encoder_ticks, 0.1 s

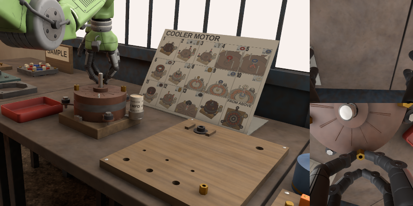R joints -42 2 48 61 48 -126 -58, 445 144 102, 9 15 -98, -82 57 1, 8, tips 19 -13 146, 18 11 146, -18 6 145, -18 -5 145. L joints 20 -1 65 44 128 138 36, 522 358 125, 0 0 -100, -31 95 -1, 126, tips 19 86 139, 18 -86 139, -18 -86 139, -18 86 139. Torso joints 717. Base. Camera 81 -681 307, 54 79 -30, 83 -55 6
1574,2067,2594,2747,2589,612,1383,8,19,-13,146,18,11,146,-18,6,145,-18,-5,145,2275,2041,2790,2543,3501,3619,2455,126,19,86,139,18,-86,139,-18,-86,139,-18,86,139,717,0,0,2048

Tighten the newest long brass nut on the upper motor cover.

1551,2052,2623,2728,2514,622,1716,0,19,1,140,18,-8,137,-18,-12,136,-18,12,136,2275,2040,2792,2544,3500,3620,2454,126,19,87,139,18,-87,139,-18,-85,140,-18,87,139,716,0,0,2048
